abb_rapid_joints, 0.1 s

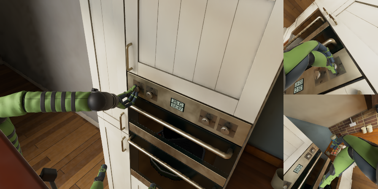R joints 66 -42 58 95 54 43 34, 540 -44 1634, 49 76 -43, 84 -54 0, 118, tips 15 -28 141, 23 110 144, 6 110 144. L joints 70 -14 67 100 -61 44 -113, 604 485 1534, 72 68 14, -11 -9 99, 23, tips 15 -22 147, 23 -59 143, 6 -60 143. Torso joints 582. Camera 542 -334 2107, 10 80 -59, 99 -11 1
T_ROB_R: MoveAbsJ [66.0,-41.8,58.0,94.9,54.0,43.4,34.1], vmax, fine, tool0;
T_ROB_R: g_MoveTo 118.1;
T_ROB_R: Set_thumb [15.1,-27.7,140.8];
T_ROB_R: Set_index [23.2,110.2,143.8];
T_ROB_R: Set_middle [6.2,110.4,143.8];
T_ROB_L: MoveAbsJ [69.7,-13.6,66.7,100.2,-61.1,44.0,-113.1], vmax, fine, tool0;
T_ROB_L: g_MoveTo 23.1;
T_ROB_L: Set_thumb [14.7,-21.5,147.1];
T_ROB_L: Set_index [23.0,-59.1,142.9];
T_ROB_L: Set_middle [6.1,-60.0,142.9];
Set_torso [582.2];

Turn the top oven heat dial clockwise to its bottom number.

T_ROB_R: MoveAbsJ [66.0,-41.8,58.1,94.9,54.0,43.4,34.1], vmax, fine, tool0;
T_ROB_L: MoveAbsJ [70.0,-13.5,67.1,100.2,-61.5,43.9,-112.8], vmax, fine, tool0;
T_ROB_L: g_MoveTo 7.7;
T_ROB_L: Set_thumb [16.7,-38.5,147.1];
T_ROB_L: Set_index [22.0,-50.1,139.9];
T_ROB_L: Set_middle [6.1,-55.0,140.9];
